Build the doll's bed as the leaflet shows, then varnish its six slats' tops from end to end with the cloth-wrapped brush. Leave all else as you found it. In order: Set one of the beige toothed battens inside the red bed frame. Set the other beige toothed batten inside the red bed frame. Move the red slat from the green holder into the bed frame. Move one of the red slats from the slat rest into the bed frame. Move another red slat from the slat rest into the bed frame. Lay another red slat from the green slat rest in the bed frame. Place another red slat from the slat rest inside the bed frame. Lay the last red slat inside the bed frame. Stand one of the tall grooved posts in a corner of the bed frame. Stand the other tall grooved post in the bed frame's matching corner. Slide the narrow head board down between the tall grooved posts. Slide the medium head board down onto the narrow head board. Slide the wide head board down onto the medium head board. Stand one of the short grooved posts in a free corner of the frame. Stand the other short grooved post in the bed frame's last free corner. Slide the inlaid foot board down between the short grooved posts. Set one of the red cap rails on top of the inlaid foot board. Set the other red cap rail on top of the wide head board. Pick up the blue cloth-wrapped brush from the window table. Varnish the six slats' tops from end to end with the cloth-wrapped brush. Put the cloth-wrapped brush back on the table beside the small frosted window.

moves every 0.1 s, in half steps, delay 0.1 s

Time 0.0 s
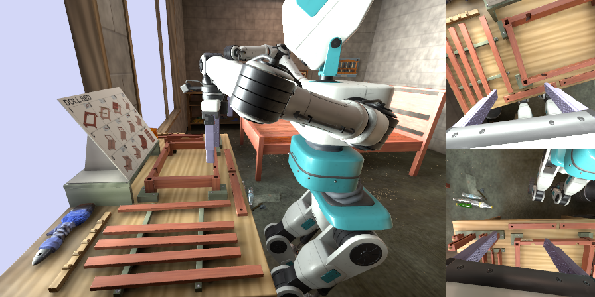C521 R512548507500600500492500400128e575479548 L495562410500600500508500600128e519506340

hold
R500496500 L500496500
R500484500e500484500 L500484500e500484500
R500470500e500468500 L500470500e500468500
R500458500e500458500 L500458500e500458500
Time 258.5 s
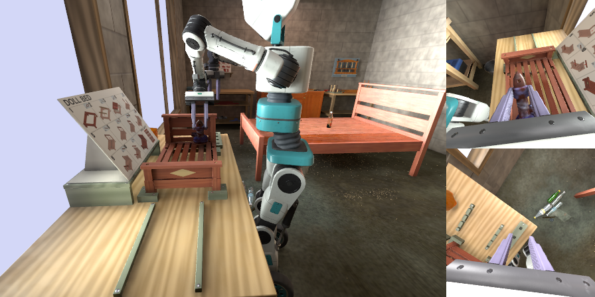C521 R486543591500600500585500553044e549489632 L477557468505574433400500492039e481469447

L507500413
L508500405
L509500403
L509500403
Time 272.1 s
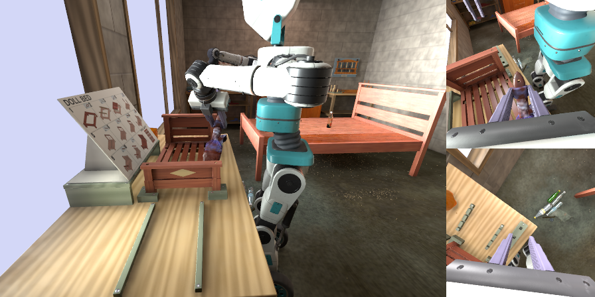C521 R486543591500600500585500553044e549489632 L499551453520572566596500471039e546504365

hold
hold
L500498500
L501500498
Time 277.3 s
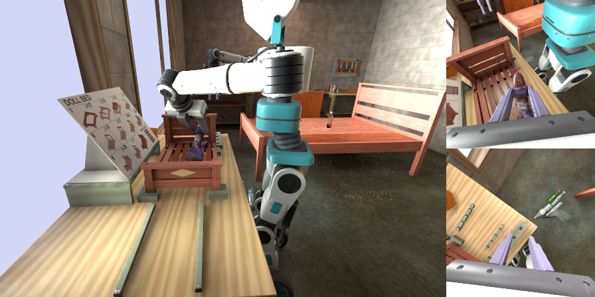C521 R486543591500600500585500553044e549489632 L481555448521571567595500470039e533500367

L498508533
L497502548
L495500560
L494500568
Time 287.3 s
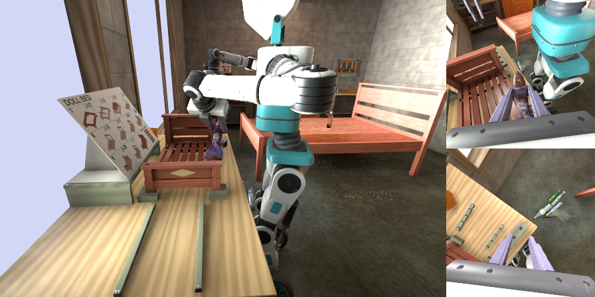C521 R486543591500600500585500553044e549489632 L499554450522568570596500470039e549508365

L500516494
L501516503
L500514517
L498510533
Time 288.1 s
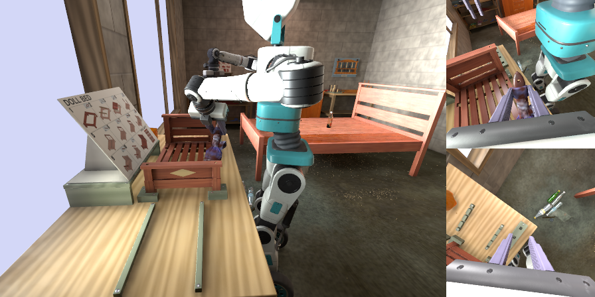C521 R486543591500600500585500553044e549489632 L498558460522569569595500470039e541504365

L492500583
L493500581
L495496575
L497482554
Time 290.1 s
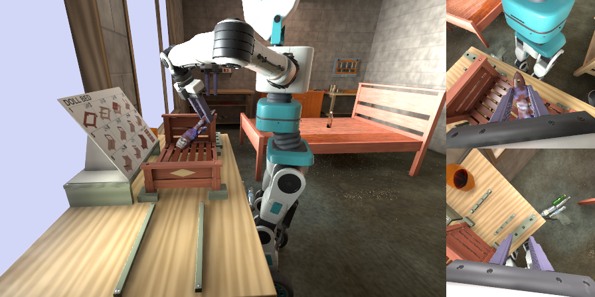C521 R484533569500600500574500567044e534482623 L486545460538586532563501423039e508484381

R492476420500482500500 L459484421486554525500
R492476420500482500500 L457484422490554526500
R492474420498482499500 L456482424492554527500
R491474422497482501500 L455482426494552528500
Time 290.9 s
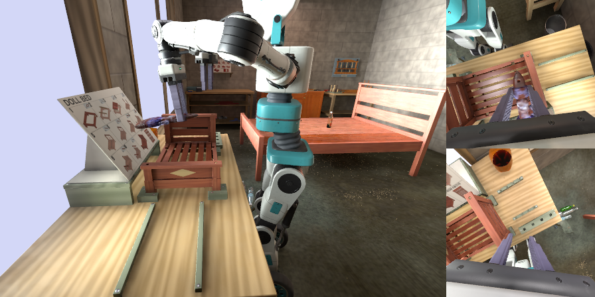C521 R480523535500600500553500585044e515473599 L467538427512599499488501401039e513484377

R497502469 L480502469501526513500
R497512484497496501500 L488512481502516507500
R498512495 L493510491500508504500
hold
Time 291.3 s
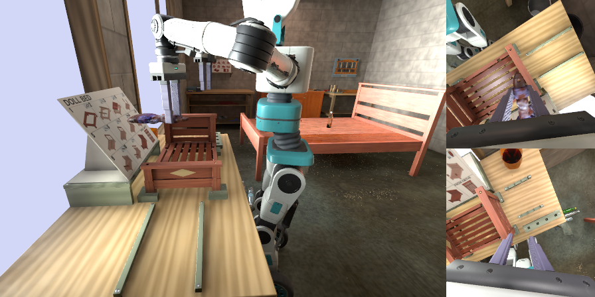C521 R480523528500600500549500587044e512472593 L462538419501600500468500405039e518488373

L500500500
hold
hold
B500500495
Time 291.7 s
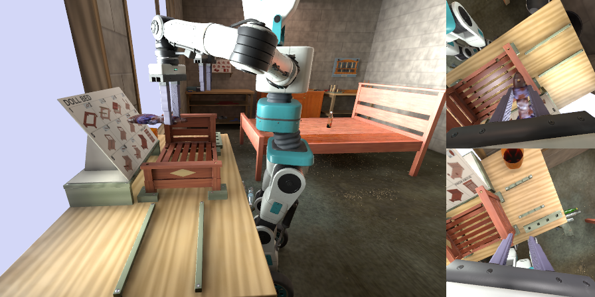C521 R480523528500600500548500587044e512472594 L462539419500600500467500406039e518488373

B500500487
B500500478
R501500503 B500500470
L499500502 B500500461
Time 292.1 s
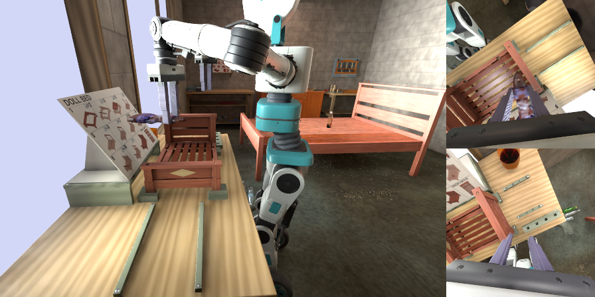C521 R481523531500600500552500586044e516472596 L459539423500600500463500407039e514488375

B500500453
L499498502 B500500446
L499498502 B500500440
B500500434
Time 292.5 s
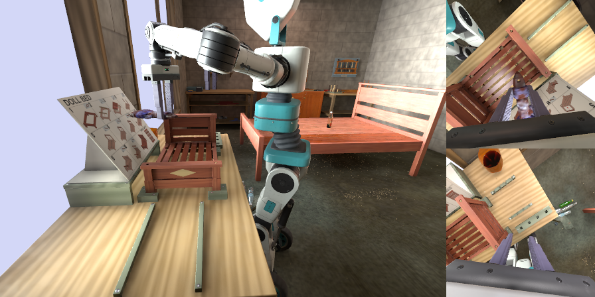C521 R486523544500600500563500578044e530472604 L449539441500600500451500413039e497488386

B500500429
R501500503 B500500425
L501500503 B500500422
B500500420
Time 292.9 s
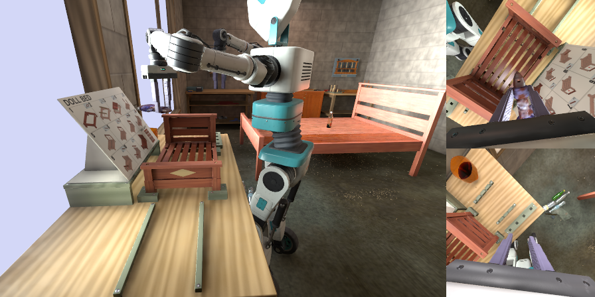C521 R496523560500600500576501565044e553472611 L441539465500600500436500423039e475488405

B500500419
R500500500501502498500 B500500419
L500498500502502501500 B500500421
B500500423
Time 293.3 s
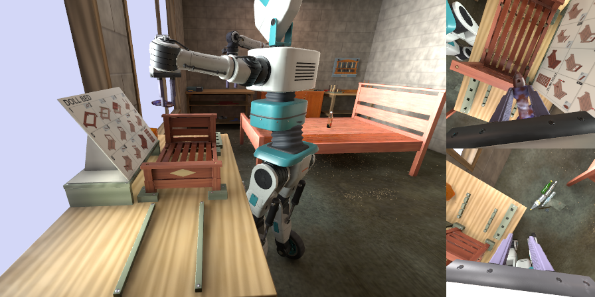C521 R514523578500600500590501544044e582472614 L437539500500600499419500442039e455488433

B500500426
B500500430
B500500435
L498500499 B500500441
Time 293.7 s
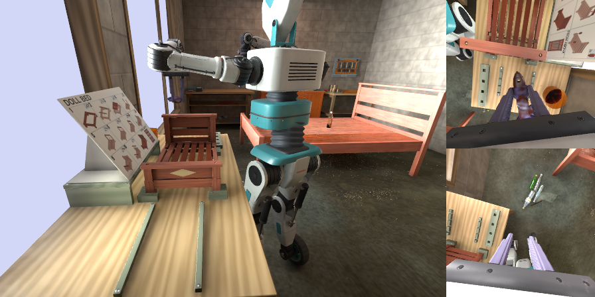C521 R536523592500600500598500519044e608472610 L442539536500600500406500465039e443488463

L499500497 B500500448
R499500497 B500500455
B500500463
B500500472
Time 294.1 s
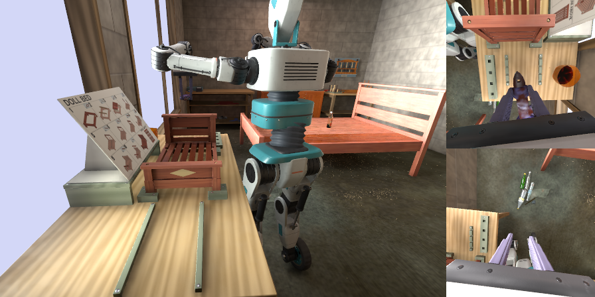C521 R552523597500600500600500502044e625472603 L450539557500600500402500481039e439488485

B500500481
R498500499500498500500 L498500499500498500500 B500500489
L499500497 B497500496
L499500497 B486500500
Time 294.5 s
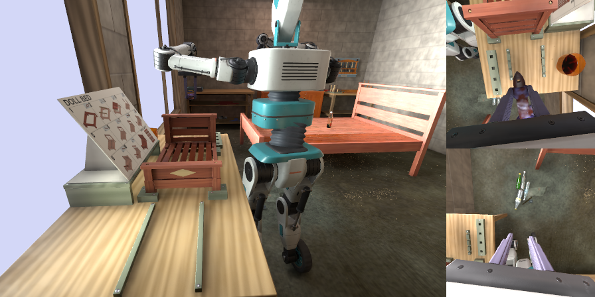C521 R559523598500600500600500497044e632472600 L454539565500600500401500487039e439488494

B471500501
R502496494502500501500 B457500501
B448500501
R501498498 B444500501
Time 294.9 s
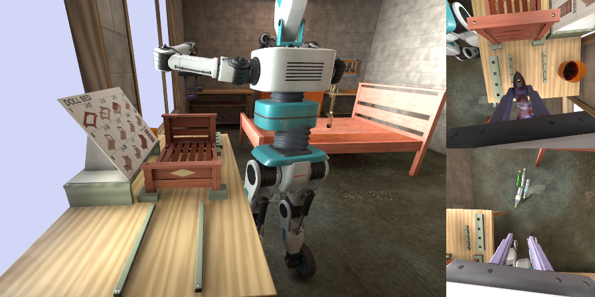C521 R560524591500600499600500497044e635472589 L456539557500600499401500486039e442488483

B445500500
B451500500
B462500501
B476500501
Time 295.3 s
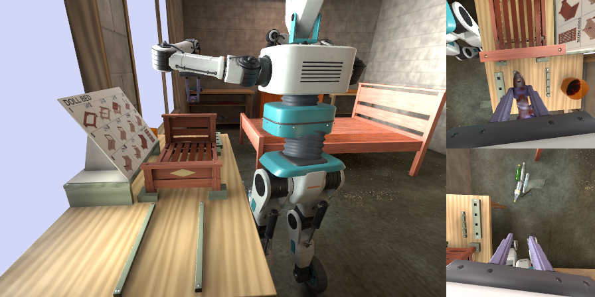C521 R568523564500600500600500497044e641472566 L463538531500600500401500486039e448488459

hold
hold
L496500505 B500500500
L489490502496508500500
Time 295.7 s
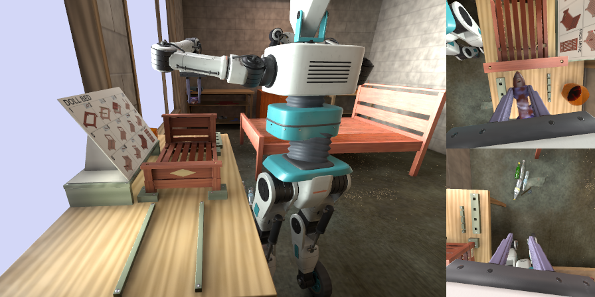C521 R569523559500600500600500497044e642472560 L464539525500600500401500486039e450488453

L477480500490516498500
L454486508481524499500
L434498516474534501500
L422502515469542503500
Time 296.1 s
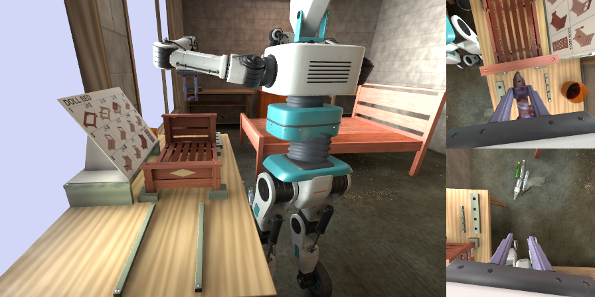C521 R569523558500600500600500497044e643472560 L459536525500600492400500497039e450485458

L413502514467548507500e520468582
L406504518466550511500e529466583
L402500521467550513500e531476582
L401500520468550518500
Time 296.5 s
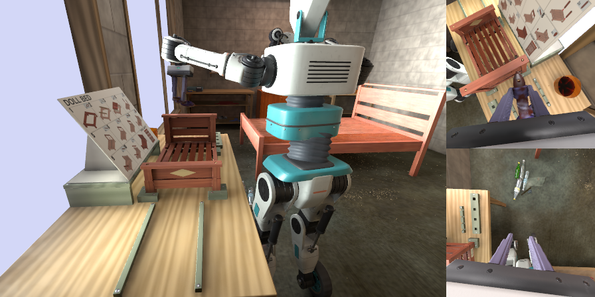C521 R569523558500600500600500497044e642472560 L443537528493595471404501526039e455479476

L398500522471550521500
L397500525472552524500
L398498528473552526500
L397498530474552529500
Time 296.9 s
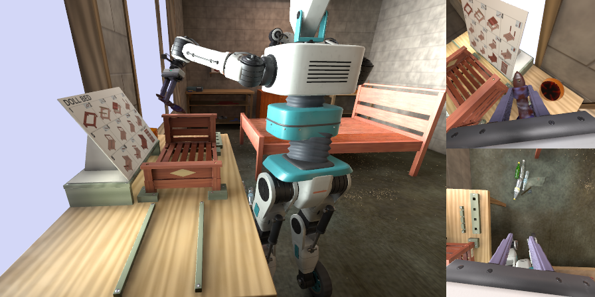C521 R569523558500600500600500497044e643472560 L419537534464582456423501563039e461479491

L396496532478552530500
L397498534482550532500e493518495
L399498537484550532500e482534480
L399498537487552536500e470542465
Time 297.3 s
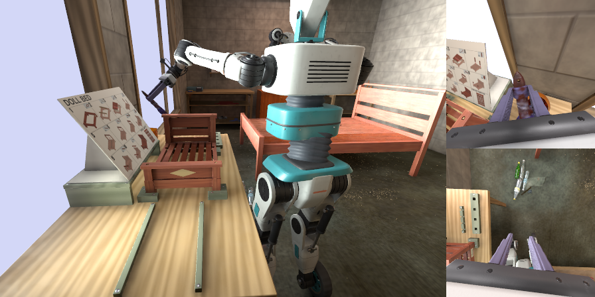C521 R569523558500600500600500497044e643472560 L399536539436566460447500585039e462482495

L403498536491550535500
L422514533493542529500
L445536526496534522500
L470558517500520513500
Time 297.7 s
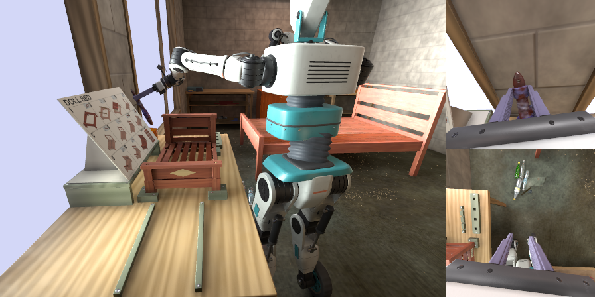C521 R569523558500600500600500497044e643472560 L377537547410541484483501599039e458489489

L492574505
L499574502
L500566500
L502550501
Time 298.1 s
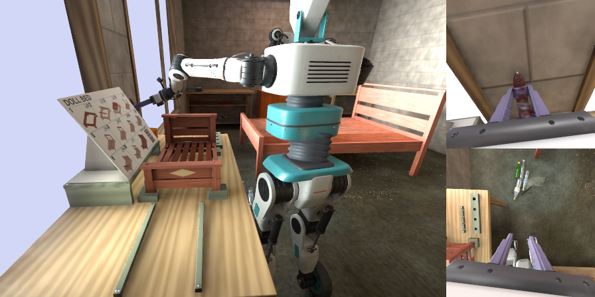C521 R569523558500600500600500497044e643472560 L373551549407536492491500600039e458497490

L502534501
L502518501
hold
hold
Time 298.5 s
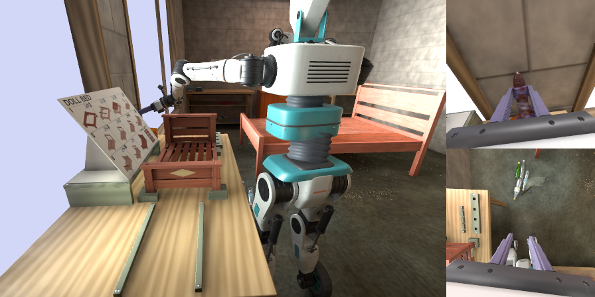C521 R569523558500600500600500497044e643472560 L373560550407536492492500600039e459501492

hold
hold
L500476500
L500452500
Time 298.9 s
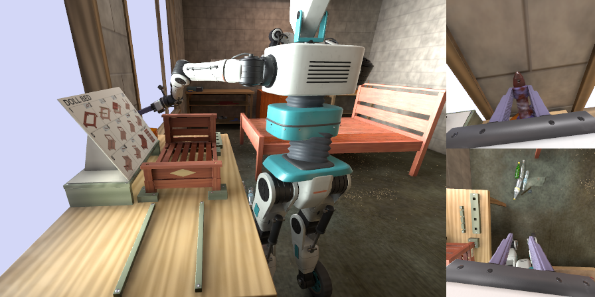C521 R569523558500600500600500497044e643472560 L373560549407536492492500600039e459501492

L500438500
L500434500
L507430498500498500500
L520432499500494496500
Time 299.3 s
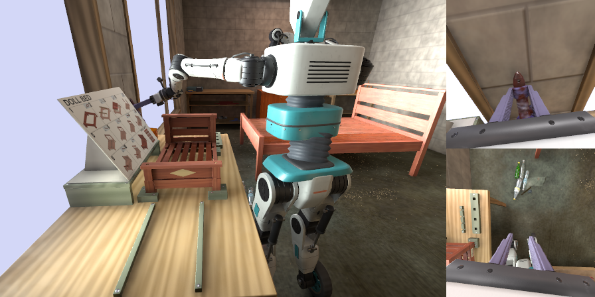C521 R569523558500600500600500497044e643472560 L373549549407537492492500600039e457495488

L555446495500486487500
L595464493504478478500
L619476491505474474500
L628484488506470472500
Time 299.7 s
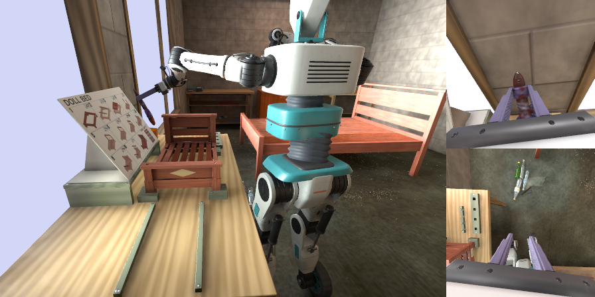C521 R569523558500600500600500497044e642472560 L384536548412545485483500598039e457488487

L632490490509468471500
L634490490511468472500
L634488490511470472500e519472522
L633488492513470471500e525454520
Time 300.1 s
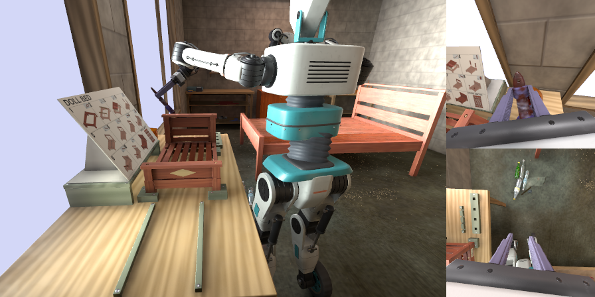C521 R569523558500600500600500497044e642472560 L413533546428563471462499592039e460483491

L635488493515468471500e526450516
L635486493516468474500e526446510
L634486495518468475500e522452504
L636486497518468475500e520456497
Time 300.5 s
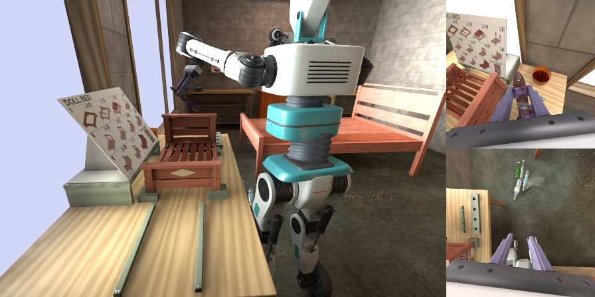C521 R569523558500600500600500497044e642472560 L438530545447578465445500583039e465472494

L636488497520468475500e515466495
L631488498521470478500e506478489
L618488499520472480500
L601492499517476483500
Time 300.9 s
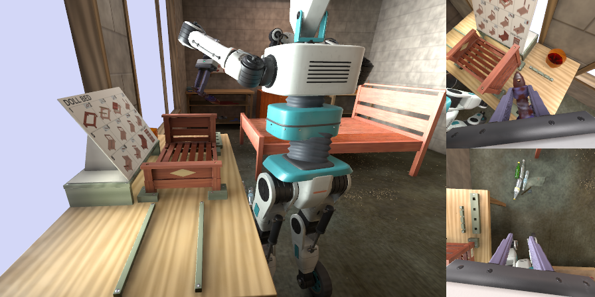C521 R569523558500600500600500497044e642472560 L470526544471591469426499567039e468465492

L570504501513482488500
L542516501507490492500
L521514501
L506506500501498498500
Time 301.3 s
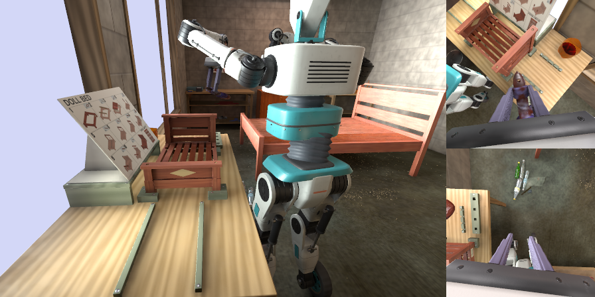C521 R569523558500600500600500497044e643472560 L486527544483595476418500557039e468464491

hold
hold
hold
B497500501
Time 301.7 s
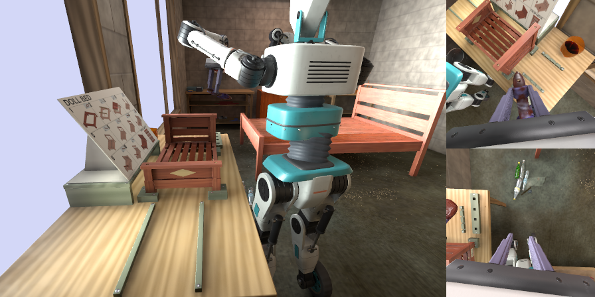C521 R569523558500600500600500497044e643472560 L487527543484596476417501556039e468465491

B487500505
B472500510
B458499514
L502496494 B448499517
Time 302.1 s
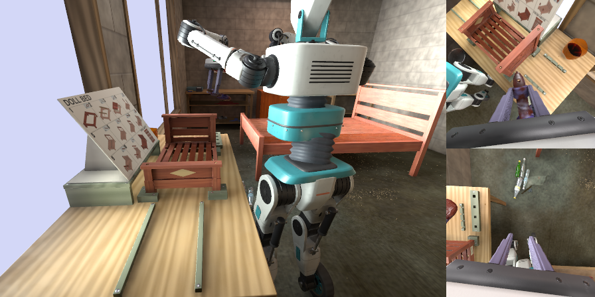C521 R569524554500600499600500499044e643472555 L487528537484595475417501555039e469465484

B443499519
B441499520
R498500499 B443499520
R500500500 B448499518
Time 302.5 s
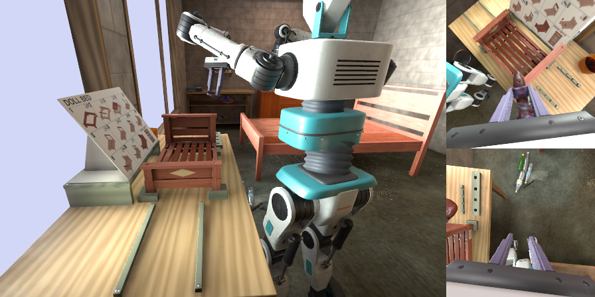C521 R571523528500600500600500504044e644472535 L490527508486596475414500550039e475465454

B458499515
B470500510
B484500505
B498500505
